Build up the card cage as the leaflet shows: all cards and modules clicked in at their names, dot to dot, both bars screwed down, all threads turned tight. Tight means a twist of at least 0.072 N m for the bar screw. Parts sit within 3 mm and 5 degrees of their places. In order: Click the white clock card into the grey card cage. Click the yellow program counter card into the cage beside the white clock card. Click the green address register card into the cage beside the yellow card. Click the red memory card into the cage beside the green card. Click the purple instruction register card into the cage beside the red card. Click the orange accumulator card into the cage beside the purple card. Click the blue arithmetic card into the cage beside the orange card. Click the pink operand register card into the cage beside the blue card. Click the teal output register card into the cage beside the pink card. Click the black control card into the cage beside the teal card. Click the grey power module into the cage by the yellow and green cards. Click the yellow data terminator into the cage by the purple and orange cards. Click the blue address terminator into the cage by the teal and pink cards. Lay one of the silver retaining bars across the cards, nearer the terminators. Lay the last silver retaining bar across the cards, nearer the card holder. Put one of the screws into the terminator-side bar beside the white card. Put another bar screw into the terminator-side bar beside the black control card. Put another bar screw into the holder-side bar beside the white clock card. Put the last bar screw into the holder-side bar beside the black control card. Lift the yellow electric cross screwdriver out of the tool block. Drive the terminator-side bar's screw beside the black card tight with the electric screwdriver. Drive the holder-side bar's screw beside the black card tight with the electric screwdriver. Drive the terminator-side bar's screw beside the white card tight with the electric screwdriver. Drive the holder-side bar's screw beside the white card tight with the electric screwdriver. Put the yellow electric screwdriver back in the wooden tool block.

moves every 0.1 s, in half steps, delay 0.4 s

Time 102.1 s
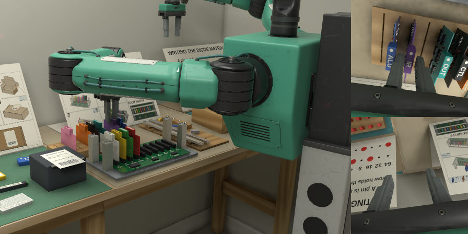C517 R499553713500600500426500432050e588516690 L449618613500600500425499434018e437555521

hold
hold
L501494498
L501476498
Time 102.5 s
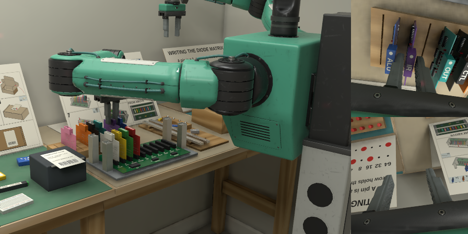C517 R499553713500600500426500432050e588516690 L450619613500600500425499434012e437556521

L501454498
L502428496
L503410495
L514406482
L525414465
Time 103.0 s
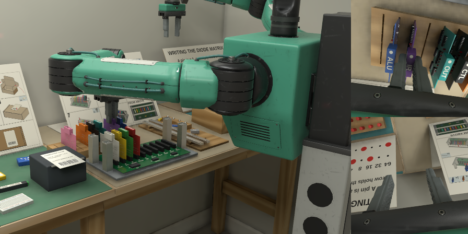C517 R499553713500600500426500432050e588516690 L450617613500600499425499434011e437555521

L541440442500498500500
L555468425e493482449
L562490415e492490442
L565500412499500497500
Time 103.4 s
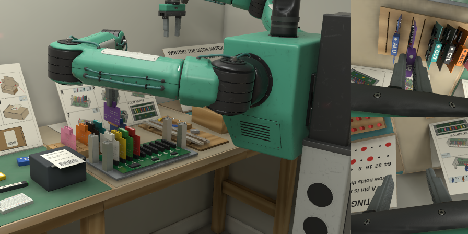C517 R499553713500600500426500432050e588516690 L451598611499600500425499434011e437545518

L563516413499498497500
L555532423
L538560448
L524582470
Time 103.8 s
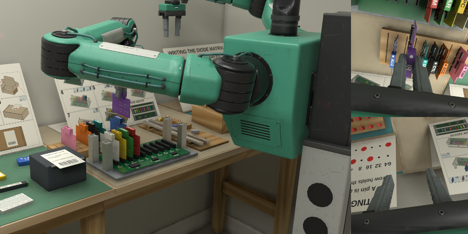C517 R499552713500600500426500432050e588515691 L461592598499600500425499434011e436542509

L509576487e498534495
L503554495
L501526498
hold
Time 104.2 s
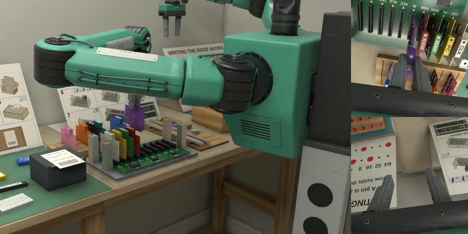C517 R499552712500600500426500432050e588515691 L473598583500600500426500433011e435546499

hold
hold
L500502500
L502504501
